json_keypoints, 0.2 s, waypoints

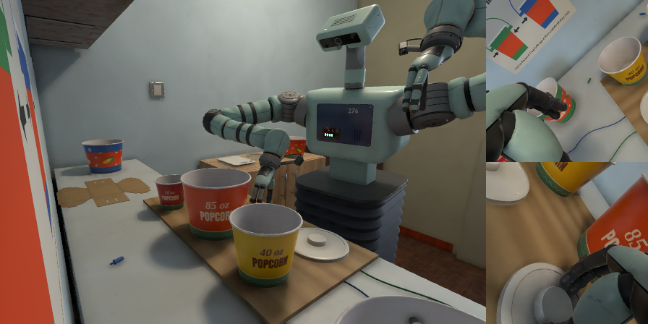R 403 -75 32, 0 0 -100, 98 20 0, 43, tips 13 11 104, 18 67 105, 4 67 105. L 351 256 320, 0 0 -100, -100 0 0, 81, tips 13 10 103, 18 -89 104, 3 -90 105. Camera 951 387 327, -69 -69 -23, -71 71 1
{"right": {"points": [402.8, -75.3, 151.9, 372.1, -81.8, 31.8, 434.0, -69.2, 31.9], "thumb": [12.7, 11.5, 104.3], "index": [17.7, 67.2, 105.0], "middle": [3.5, 67.2, 105.1]}, "left": {"points": [350.9, 256.2, 440.1, 300.3, 256.2, 320.2, 400.9, 256.3, 320.0], "thumb": [12.7, 10.3, 103.3], "index": [17.8, -89.0, 104.3], "middle": [3.4, -89.5, 105.2]}}

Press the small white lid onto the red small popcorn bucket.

{"right": {"points": [402.5, -75.0, 149.8, 371.9, -81.4, 29.7, 433.6, -68.9, 29.9], "thumb": [12.8, 11.4, 104.2], "index": [17.7, 67.5, 104.9], "middle": [3.5, 66.6, 104.9]}, "left": {"points": [350.7, 256.3, 440.1, 300.3, 256.3, 320.2, 400.9, 256.4, 320.1]}}
